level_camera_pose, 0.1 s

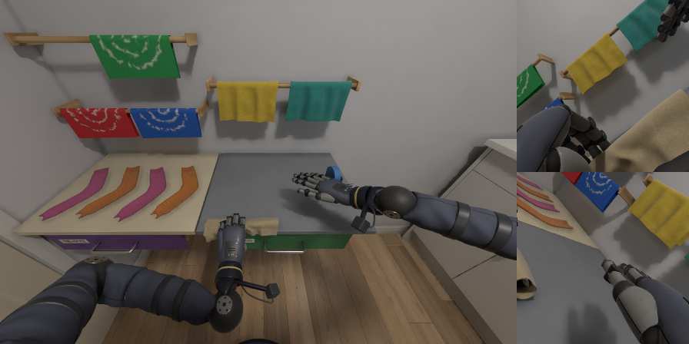R 181 436 372, -25 93 28, -62 -37 69, 30, tips 55 104 75, 26 144 97, 4 154 102, -17 145 98, -40 123 86. L -56 487 317, -1 61 80, 1 80 -61, 24, tips 16 -28 124, 21 -67 126, 4 -66 125, -13 -63 122, -28 -63 109. Base. Head 0 39. Camera 1318, 0 63 78, 100 0 0
R545609343475593528438463569030t500500500i500500500m500500500r500500500l500500500 L486622329499561580501580439024t500500500i500500500m500500500r500500500l500500500 B500500500 E500500

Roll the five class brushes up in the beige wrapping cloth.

Rt500500501m500499501l500499501 L486619331498568574502574432009t500487496i500509498m500503499r501501500
